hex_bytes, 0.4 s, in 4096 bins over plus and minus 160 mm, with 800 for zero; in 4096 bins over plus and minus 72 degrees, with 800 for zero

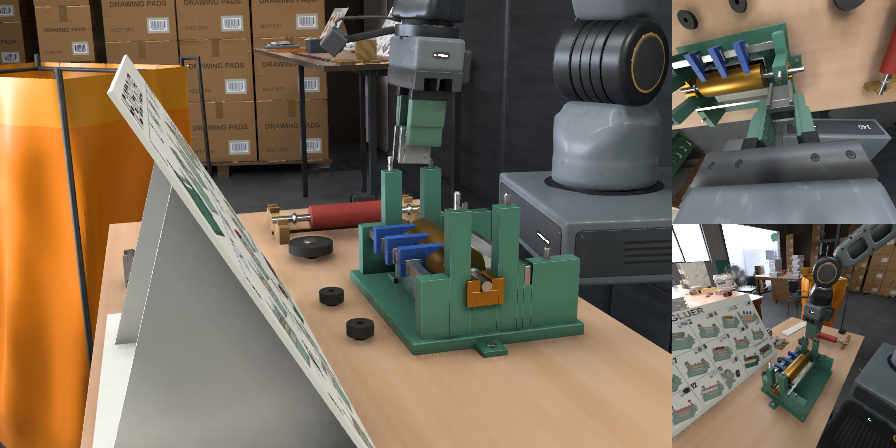R 88 129 885, -8 100 -3, -24 0 97, 25. Base. Camera 297, -1 25 97, 100 3 0

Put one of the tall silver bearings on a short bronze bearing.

7F68078457F37FB7FFDDE800800800
